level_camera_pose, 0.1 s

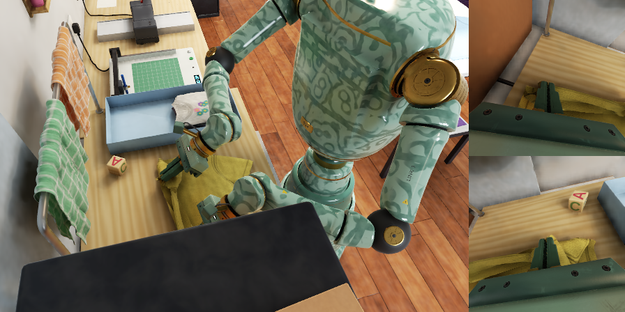R -178 744 558, -75 60 -26, -33 1 95, 4. L -102 757 364, -72 62 -30, -38 0 92, 3. Base. Camera 795, 1 76 64, 100 -1 0
R456686389425560474467501595004 L475689341428562470462500592003 B500500500

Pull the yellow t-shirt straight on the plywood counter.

R457688390426562474467500595000 L475690341427561470462499592001
